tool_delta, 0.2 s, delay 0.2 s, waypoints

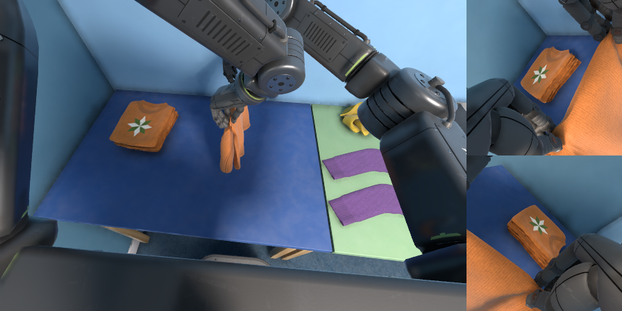R 5 345 461, -1 100 0, -100 -1 7, 0, tips 15 30 105, 18 44 106, 2 42 107, -10 36 101, -23 40 92. L -9 344 326, 0 100 0, 88 0 -47, 0, tips 15 -31 105, 18 -44 106, 4 -42 106, -11 -38 102, -23 -40 92. Base. Head 4 57. Camera 1376, 0 84 54, 100 0 0

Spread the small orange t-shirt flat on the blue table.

R505519500500500500499t504538477i497475487m502487492r500498499l500500500 L488484499500500500500t504461476i496526486m501511493r500500500l500500500 B500500500 E499500
